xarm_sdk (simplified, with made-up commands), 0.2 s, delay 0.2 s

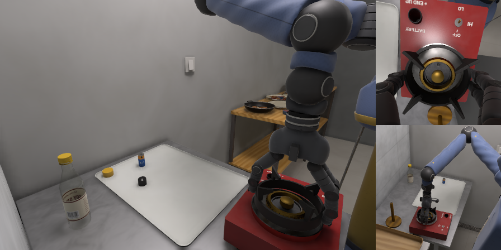R 621 -125 129, -2 1 -100, -37 93 2, 136, tips 0 -82 177, 15 77 178, -15 76 178. Base. Camera 1019 71 446, -50 -80 -33, -85 53 -1
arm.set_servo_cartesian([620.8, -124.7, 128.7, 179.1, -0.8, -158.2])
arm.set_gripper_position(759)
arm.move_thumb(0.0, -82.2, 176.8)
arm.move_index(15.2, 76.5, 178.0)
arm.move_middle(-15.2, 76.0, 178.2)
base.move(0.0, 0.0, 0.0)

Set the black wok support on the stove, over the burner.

arm.set_servo_cartesian([621.1, -124.6, 116.7, 179.4, -0.4, -157.7])
arm.set_gripper_position(678)
arm.move_thumb(0.0, -50.0, 180.4)
arm.move_index(15.2, 49.1, 180.1)
arm.move_middle(-15.2, 48.7, 180.3)
base.move(0.0, 0.1, 0.0)
